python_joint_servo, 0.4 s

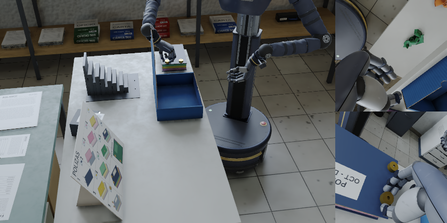R joints -6 63 -17 100 95 -79 -101, 311 -350 868, 0 -1 -100, -34 94 -1, 21, tips 15 27 124, 24 62 126, 6 64 126, -10 40 66, -21 39 60. L joints 8 42 -47 118 48 -52 157, 390 42 905, 33 -92 -21, 7 -20 98, 24, tips 15 -28 124, 21 -66 125, 4 -66 125, -12 -67 122, -28 -69 109. Torso joints 814. Base. Camera 2096 474 2046, -71 -33 -62, -41 91 -2
right.servo_j([-0.102, 1.095, -0.297, 1.751, 1.663, -1.381, -1.764])
right.gripper.move(0.021)
right.move_thumb(0.015, 0.027, 0.124)
right.move_index(0.024, 0.062, 0.126)
right.move_middle(0.006, 0.064, 0.126)
right.move_ring(-0.010, 0.040, 0.066)
right.move_little(-0.021, 0.039, 0.060)
left.servo_j([0.144, 0.730, -0.818, 2.059, 0.846, -0.904, 2.739])
left.gripper.move(0.024)
left.move_thumb(0.015, -0.028, 0.124)
left.move_index(0.021, -0.066, 0.125)
left.move_middle(0.004, -0.066, 0.125)
left.move_ring(-0.012, -0.067, 0.122)
left.move_little(-0.028, -0.069, 0.109)
torso.move(0.814)
base.move(0.000, 0.000, 0.000)

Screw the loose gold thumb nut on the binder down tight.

right.servo_j([-0.651, 1.121, 0.088, 1.953, 1.569, -0.777, -1.073])
right.gripper.move(0.005)
right.move_thumb(0.015, 0.037, 0.122)
right.move_index(0.023, 0.058, 0.124)
right.move_middle(0.006, 0.059, 0.124)
right.move_ring(-0.010, 0.040, 0.061)
right.move_little(-0.020, 0.039, 0.056)
left.servo_j([0.144, 0.729, -0.818, 2.058, 0.846, -0.904, 2.739])
left.move_thumb(0.015, -0.027, 0.124)
